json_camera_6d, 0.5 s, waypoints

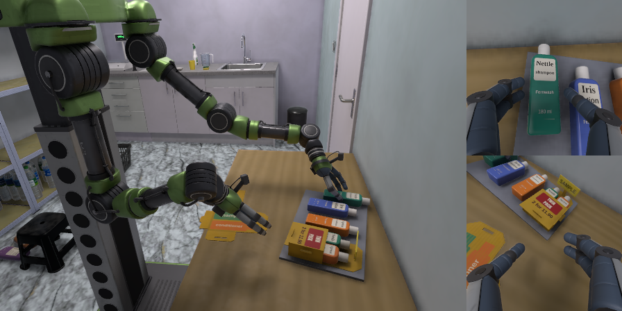R 70 188 816, 74 60 29, 29 10 -95, 61, tips 0 -40 145, 12 39 146, -12 39 146. L 388 132 1057, 58 81 3, -42 33 -84, 61, tips 0 40 145, 12 -39 146, -12 -39 146. Base. Camera 1435, -5 -90 -43
{"right": {"position": [0.070, 0.188, 0.816], "rotation": [0.602, -0.791, 0.104, 0.292, 0.098, -0.951], "gripper": 0.061, "thumb": [0.000, -0.040, 0.145], "index": [0.012, 0.039, 0.146], "middle": [-0.012, 0.039, 0.146]}, "left": {"position": [0.388, 0.132, 1.057], "rotation": [0.699, -0.475, -0.535, -0.420, 0.333, -0.844], "gripper": 0.061, "thumb": [0.000, 0.040, 0.145], "index": [0.012, -0.039, 0.146], "middle": [-0.012, -0.039, 0.146]}, "base": [0.000, 0.000, 0.000]}

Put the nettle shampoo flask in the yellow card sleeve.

{"right": {"position": [0.069, 0.188, 0.816], "rotation": [0.602, -0.792, 0.104, 0.293, 0.098, -0.951], "gripper": 0.061, "thumb": [0.000, -0.040, 0.145], "index": [0.012, 0.039, 0.146], "middle": [-0.012, 0.039, 0.146]}, "left": {"position": [0.394, 0.147, 1.060], "rotation": [0.700, -0.473, -0.535, -0.420, 0.333, -0.844], "gripper": 0.062, "thumb": [0.000, 0.040, 0.145], "index": [0.012, -0.038, 0.146], "middle": [-0.012, -0.038, 0.146]}, "base": [0.000, 0.000, 0.000]}
